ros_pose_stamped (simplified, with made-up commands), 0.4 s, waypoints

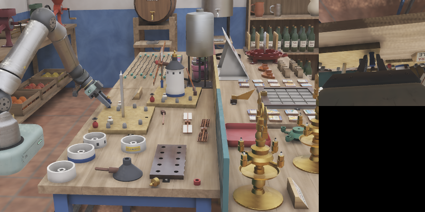R 346 492 41, 68 0 -73, 0 100 1, 25. Base. Camera 795 -1416 647, -10 95 -31, 99 10 -3
pose: {position: {x: 0.3457, y: 0.4924, z: 0.0413}, orientation: {x: 0.001, y: 0.931, z: 0.002, w: 0.366}}
gripper: {position: 0.0251}
base: {forward: 0.0000, left: 0.0000, turn_left: 0.000}

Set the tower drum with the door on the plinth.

pose: {position: {x: 0.3438, y: 0.4920, z: 0.0435}, orientation: {x: 0.001, y: 0.931, z: 0.002, w: 0.365}}
gripper: {position: 0.0294}
base: {forward: -0.0001, left: 0.0000, turn_left: 0.000}
